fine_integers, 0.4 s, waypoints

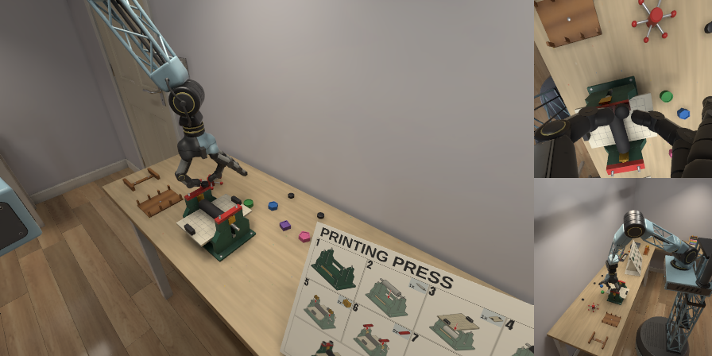R 597 76 146, 0 0 -100, 91 -42 0, 24, tips 0 -25 158, 30 125 157, 0 23 160, -30 125 157. Base. Camera 148 -519 640, 66 50 -56, 58 -81 -3
59710,7595,14610,26415,16957,44,2450,0,-2527,15818,3035,12459,15683,0,2253,16009,-3034,12466,15672,0,0,0

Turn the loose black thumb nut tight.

59677,7733,14590,18506,25385,-15,2473,0,-2544,15742,3034,12432,15716,0,2320,15996,-3034,12505,15632,1,0,0
